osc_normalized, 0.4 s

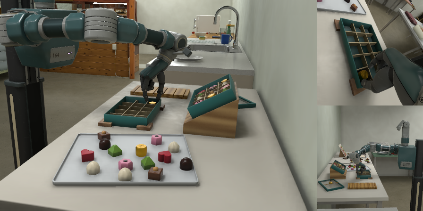R 482 68 49, 0 0 -100, -50 -87 0, 21, tips 16 22 125, 15 72 126, 6 43 69, -10 41 61, -21 40 55. Base. Camera 992 -927 352, -42 86 -29, 90 44 3

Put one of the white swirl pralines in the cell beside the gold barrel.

[0.062, -0.279, 0.129, 0.000, 0.000, 0.000, 0.50, -0.005, 0.005, -0.006, 0.000, 0.000, 0.000, 0.000, 0.000, 0.022, 0.001, -0.004, 0.019, -0.001, 0.000, 0.014, 0.000, 0.000, 0.000]
